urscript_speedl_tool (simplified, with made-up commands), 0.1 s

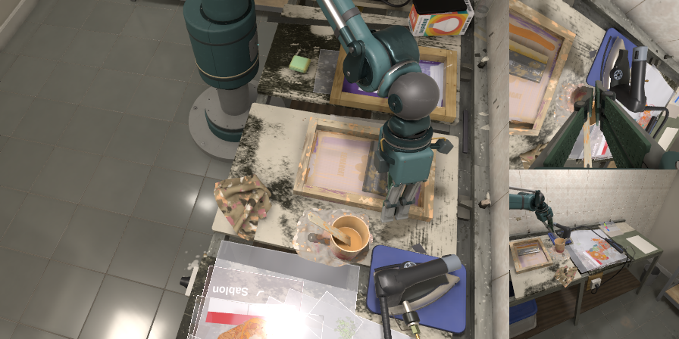R 263 850 347, 6 94 -33, 15 -33 -93, 4. Camera 1841, -6 88 48, 100 6 0

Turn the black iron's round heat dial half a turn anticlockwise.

speedl(in_tool([0.085, 0.052, 0.092, -0.03, -0.04, 0.03]), a=5)
rq_move(244)
